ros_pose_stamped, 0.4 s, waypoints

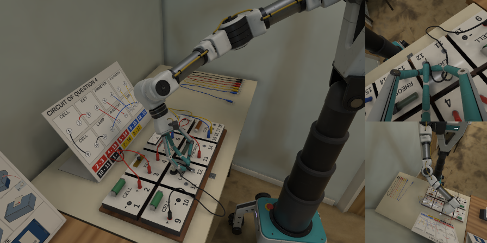R 498 135 55, -47 24 -85, 88 24 -41, 14, tips 0 0 197, 15 12 198, 18 -11 179. Base. Camera 444 753 711, 9 -79 -60, -99 -12 0
pose: {position: {x: 0.4977, y: 0.1352, z: 0.0545}, orientation: {x: -0.613, y: -0.741, z: 0.060, w: 0.266}}
gripper: {position: 0.0141}
thumb: {thumb_x: 0.0000, thumb_y: 0.0000, thumb_z: 0.1968}
index: {index_x: 0.0150, index_y: 0.0119, index_z: 0.1982}
middle: {middle_x: 0.0182, middle_y: -0.0107, middle_z: 0.1786}
base: {forward: 0.0000, left: 0.0000, turn_left: 0.000}

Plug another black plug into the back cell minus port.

pose: {position: {x: 0.4977, y: 0.1352, z: 0.0545}, orientation: {x: -0.613, y: -0.741, z: 0.059, w: 0.266}}
gripper: {position: 0.0008}
thumb: {thumb_x: 0.0000, thumb_y: 0.0106, thumb_z: 0.1923}
index: {index_x: 0.0010, index_y: 0.0003, index_z: 0.1928}
middle: {middle_x: 0.0177, middle_y: -0.0107, middle_z: 0.1783}
base: {forward: -0.0001, left: -0.0006, turn_left: 0.000}
